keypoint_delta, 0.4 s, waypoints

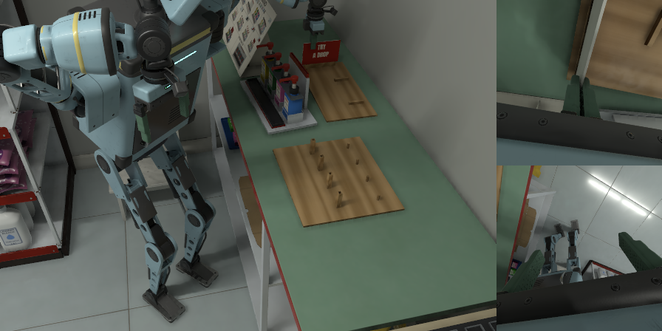R -189 662 883, 0 100 0, -62 0 -79, 110. L 262 979 1838, 0 100 0, 19 0 -98, 2. Base. Camera 1091, 0 67 75, 100 0 0

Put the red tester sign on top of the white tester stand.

R500500500 L482406457493499505506499496 B500500500
